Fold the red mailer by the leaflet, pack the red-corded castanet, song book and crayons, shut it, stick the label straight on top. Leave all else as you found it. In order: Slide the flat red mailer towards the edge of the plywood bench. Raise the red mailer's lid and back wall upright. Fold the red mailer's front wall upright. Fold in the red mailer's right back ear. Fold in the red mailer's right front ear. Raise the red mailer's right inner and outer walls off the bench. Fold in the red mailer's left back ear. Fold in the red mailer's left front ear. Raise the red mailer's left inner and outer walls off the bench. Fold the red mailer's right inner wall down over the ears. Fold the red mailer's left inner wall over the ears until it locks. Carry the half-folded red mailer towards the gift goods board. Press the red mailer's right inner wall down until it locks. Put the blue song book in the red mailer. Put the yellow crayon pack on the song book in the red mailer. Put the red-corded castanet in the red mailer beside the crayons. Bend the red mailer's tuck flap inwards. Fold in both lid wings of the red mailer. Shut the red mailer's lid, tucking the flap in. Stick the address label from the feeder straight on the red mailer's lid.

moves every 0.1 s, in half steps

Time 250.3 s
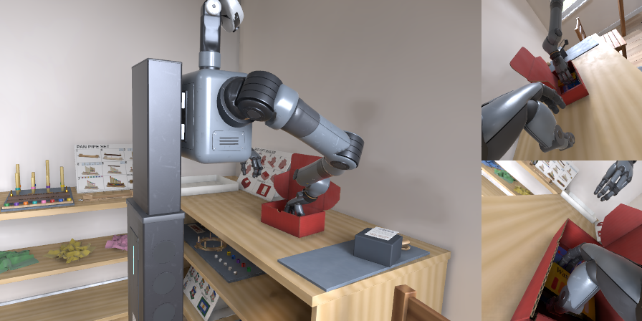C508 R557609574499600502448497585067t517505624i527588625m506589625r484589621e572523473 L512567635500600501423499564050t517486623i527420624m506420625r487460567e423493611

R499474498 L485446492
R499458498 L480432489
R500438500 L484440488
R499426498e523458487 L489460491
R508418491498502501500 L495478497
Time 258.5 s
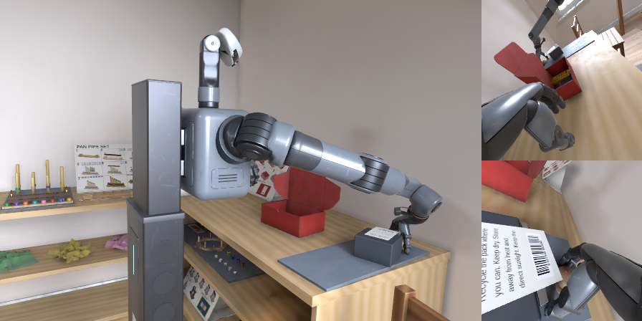C508 R645612528500600500500500600081t517498623i528594625m506596624r483595621e581535454 L508578632500600500423500564050t517486623i527420624m506420625r487460567e421500608

Rt500501501m500502501
R499504502
R497506505498498501500m500501500 L500500500
hold
hold
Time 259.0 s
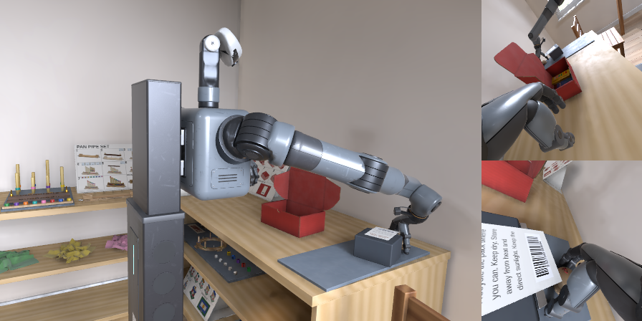C508 R645612529500600500499500600080t517498624i528594625m506595624r483595621e581535454 L508578632500600500423500564050t517486623i527420624m506420625r487460567e421500608

Rm500502501
hold
Rt500501499
hold
Rm500503500 L501500502
Rt500499500
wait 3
Rt500503500i500497500m500499500r500497500
R498504501t500506501r501494500
R498502501t500512501i500494501m500497500
R498500499t501520500i499490500m500494500
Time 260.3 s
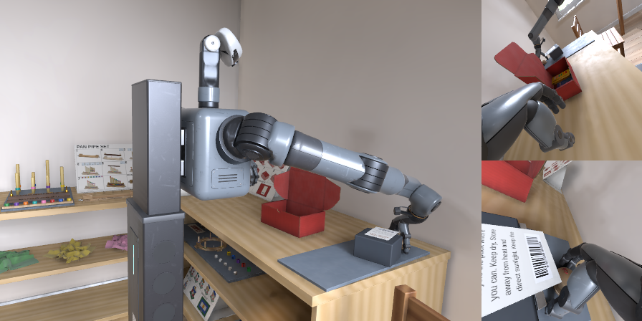C508 R645612529500600500499500600075t517501624i528591625m506594624r484590621e581535455 L508578633500600500423500564050t517486623i527420624m506420625r487460567e421500608

Rt501521500i499490501m500493500
Rt501518499i499491500m500493500
Rt500491500i500505500m500500501
Rt500489499i500503499m500498500r500496500
Rt500486499i500504499
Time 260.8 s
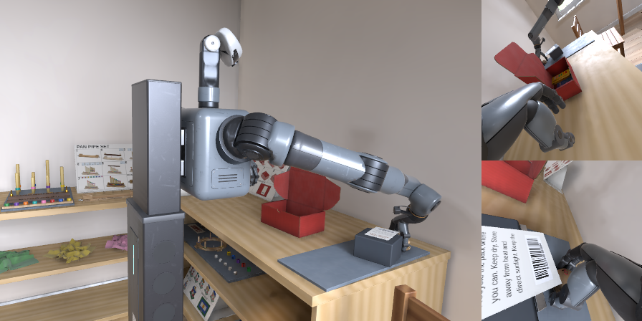C508 R645611529500600499499501600058t517512624i527585625m506587625r484588621e581535455 L508578633500600500423500564050t517486623i527420624m506420625r487460567e421500608

Rt500491499
Rt500499500m500498500
Rt500503500m500498500
Rt500507500i500496500m500495500r500496500
Rt500507500
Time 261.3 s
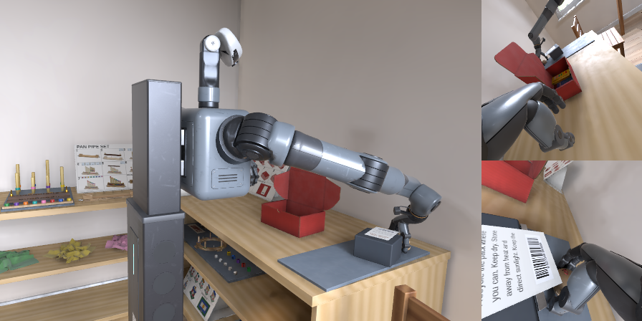C508 R645611529500600500499500600061t517507623i527585624m506586624r484585621e581535454 L508578633500600500423500564050t517486623i527420624m506420625r487460567e421500608

Rt500504500i500498500m500499500
Rt500510500i500494500m500497500
Rt501516499i499491500m500495500
Rt501517498i499490499m500493499
Rt501512498m500494499r501492500
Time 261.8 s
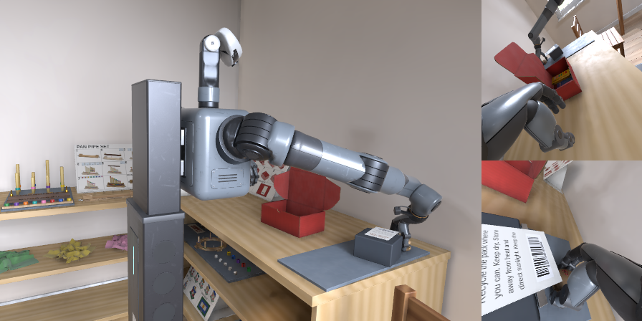C508 R645611528500600499499501600044t517518623i526575624m506583625r484582621e581535454 L508578632500600500423499564050t517486623i527420624m506420625r487460567e421500608

Rt500512498i500494499m500492499
Rt500510499i500496500
Rt500515498i500493499m500491499
Rt501516497m500491499
Rt501518497i499492499m500490499
hold
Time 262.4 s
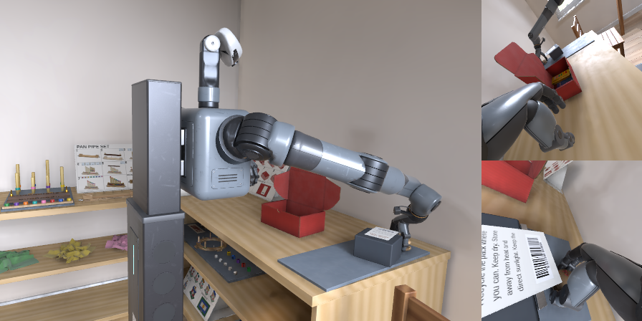C508 R645611529500600499499501600043t517518623i526573624m506581625r485575621e581535454 L508578633500600500423500564050t517486623i527420624m506420625r487460567e421500608

Rr500498500
hold
R500500500
R500494500
R500482500
R500464500
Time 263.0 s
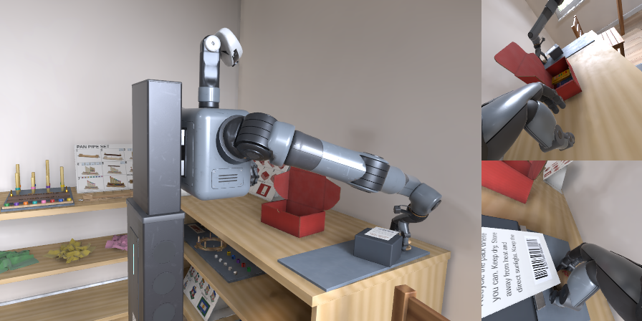C508 R645610529500600499499501600042t517518623i526573624m506581625r485575621e582534453 L508578633500600500423499564050t517486623i527420624m506420625r487460567e421500608

R498444501
R500426500
R500418500t500518497i500493499m500489498r500497499
R500416500e506454477
R500424500
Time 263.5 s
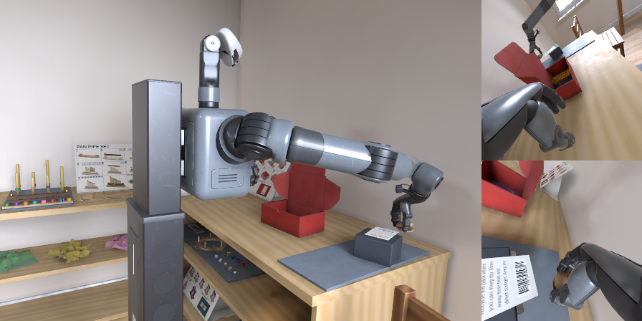C508 R645593529500600500499500600039t517520623i526571624m506580625r485575621e584525447 L508578633500600500423499564050t517486623i527420624m506420625r487460567e421500608

R498442501t500512498i500498499m500491498r500498500
R498468501
hold
R502498499i500497500
R500500500
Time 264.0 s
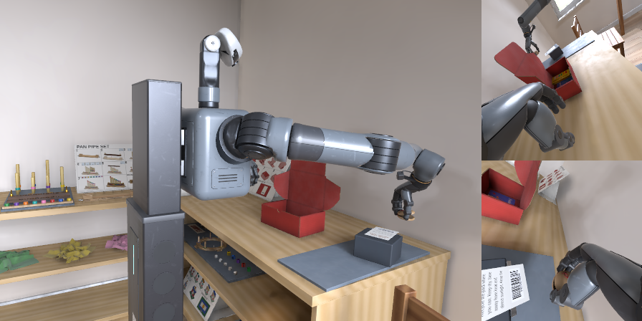C508 R645583529500600499499501600039t517520624i526571624m506580625r485575621e584521445 L508578633500600500423500564050t517486623i527420624m506420625r487460567e421500608

hold
R500496500 L500496500
R500484500e500486500 L500484500e500484500
R500468500e500468500 L500468500e500468500
R499454498e500456500 L500454500e500454500
